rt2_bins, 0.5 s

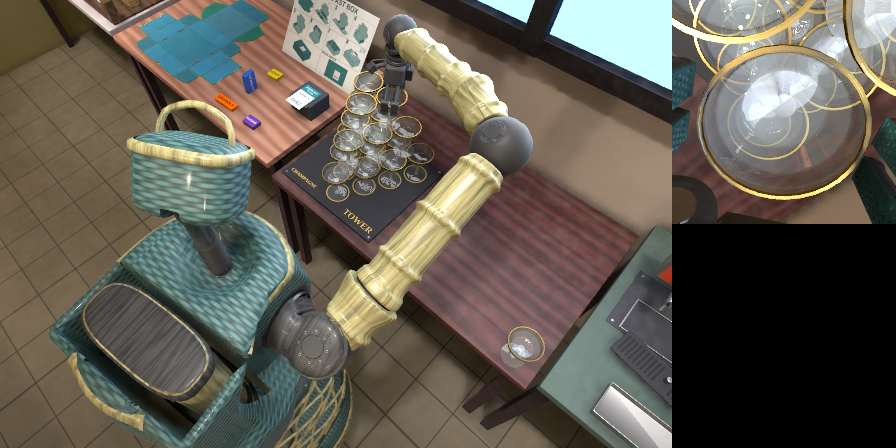R 806 55 337, -1 1 -100, 94 35 0, 112. Base. Camera -116 -419 1279, 42 33 -85, 57 -82 -3

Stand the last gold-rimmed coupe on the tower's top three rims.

0 118 112 171 128 128 128 0 128 128 128
